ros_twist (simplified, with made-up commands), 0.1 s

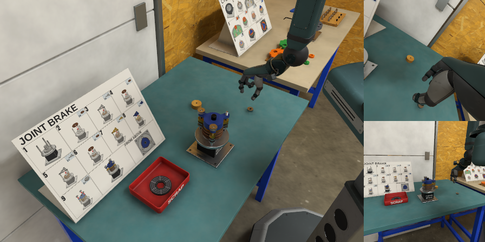R 356 316 136, -6 11 -99, 83 56 1, 24, tips 15 20 124, 15 74 125, 7 43 74. Base. Camera -464 643 790, 73 -7 -69, -10 -100 0

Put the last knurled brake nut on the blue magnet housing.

twist: {linear: {x: 0.111, y: -0.102, z: -0.141}, angular: {x: 0.03, y: 0.05, z: -0.46}}
gripper: {position: 0.024}
thumb: {thumb_x: 0.000, thumb_y: 0.000, thumb_z: 0.000}
index: {index_x: 0.000, index_y: 0.000, index_z: 0.000}
middle: {middle_x: 0.000, middle_y: 0.000, middle_z: 0.000}
cmd_vel: {linear: {x: 0.000, y: 0.000}, angular: {z: 0.00}}
